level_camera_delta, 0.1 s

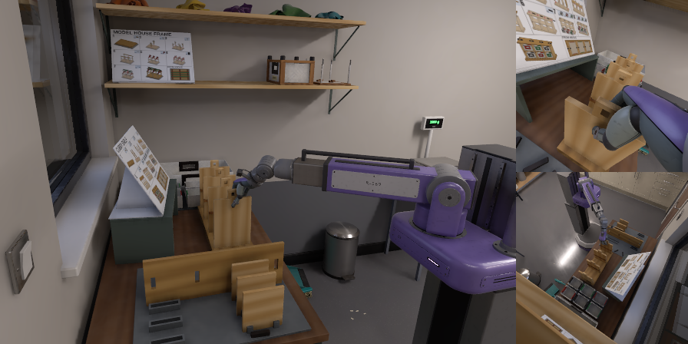R -83 538 1245, -36 93 -10, -38 -5 92, 8, tips 15 35 122, 21 59 122, 4 58 123, -13 57 119, -27 66 107. Base. Camera 757, 1 31 95, 100 -3 0

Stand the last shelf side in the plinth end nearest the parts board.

R500500500500500500502t500500500i500501500m500501500r500502500l500502500 B500500500
